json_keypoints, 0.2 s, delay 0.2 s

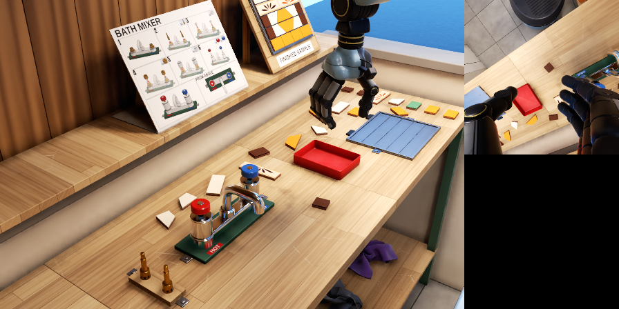R 579 -319 273, 1 0 -100, 58 81 1, 82, tips 0 -59 176, 30 46 178, 0 46 178, -30 46 178. Camera 111 794 820, 52 -70 -49, -81 -59 -2
{"arm": {"points": [578.4, -318.7, 393.3, 549.6, -360.0, 273.0, 608.9, -277.1, 273.6], "thumb": [0.0, -59.4, 176.0], "index": [30.3, 45.9, 178.0], "middle": [0.0, 45.9, 178.0], "ring": [-30.3, 45.9, 178.0]}}

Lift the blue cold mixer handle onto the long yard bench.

{"arm": {"points": [620.6, -272.4, 385.6, 591.4, -297.5, 265.2, 652.6, -246.8, 266.0], "thumb": [0.0, -42.2, 176.0], "index": [30.3, 39.5, 178.0], "middle": [0.0, 39.5, 178.0], "ring": [-30.3, 39.5, 178.0]}}
